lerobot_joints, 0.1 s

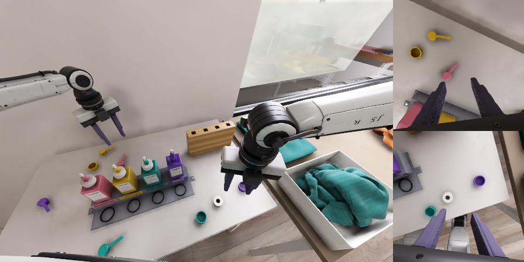R joints 112 30 -113 126 -80 70 94, 325 -101 179, 0 -1 -100, -6 -100 1, 54. L joints 98 60 -104 85 95 -83 -100, 500 397 164, 0 0 -100, 83 -55 0, 54. Torso joints 395. Base. Camera 151 8 586, 71 7 -70, 10 -100 0
{"right_j1.pos": 112.5, "right_j2.pos": 30.4, "right_j3.pos": -112.9, "right_j4.pos": 126.5, "right_j5.pos": -80.2, "right_j6.pos": 70.4, "right_j7.pos": 93.9, "right_grip.pos": 42, "left_j1.pos": 97.8, "left_j2.pos": 60.3, "left_j3.pos": -104.2, "left_j4.pos": 85.1, "left_j5.pos": 94.8, "left_j6.pos": -82.9, "left_j7.pos": -99.6, "left_grip.pos": 42, "t1.pos": 394.7, "forward.pos": 0.0, "left.pos": 0.0, "turn_left.pos": 0.0}

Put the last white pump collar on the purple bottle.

{"right_j1.pos": 109.3, "right_j2.pos": 27.2, "right_j3.pos": -113.7, "right_j4.pos": 124.4, "right_j5.pos": -83.3, "right_j6.pos": 68.5, "right_j7.pos": 74.9, "right_grip.pos": 42, "left_j1.pos": 95.8, "left_j2.pos": 61.4, "left_j3.pos": -107.4, "left_j4.pos": 77.6, "left_j5.pos": 95.5, "left_j6.pos": -78.5, "left_j7.pos": -88.1, "left_grip.pos": 40, "t1.pos": 394.8, "forward.pos": 0.0, "left.pos": 0.0, "turn_left.pos": 0.0}
